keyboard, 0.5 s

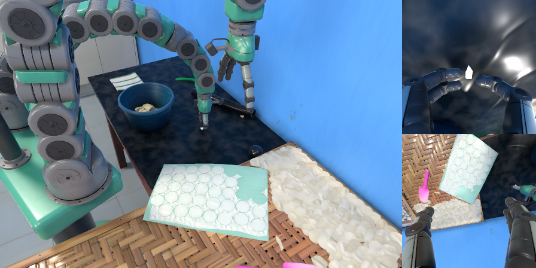R 91 381 623, 0 100 0, -35 0 94, 126, tips 0 -75 146, 12 74 147, -12 74 147. L 17 774 968, 0 100 -1, 11 -1 -99, 23, tips 0 20 130, 12 -19 130, -12 -19 130. Camera 794, 0 65 76, 100 0 0

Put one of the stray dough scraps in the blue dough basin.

L> f19
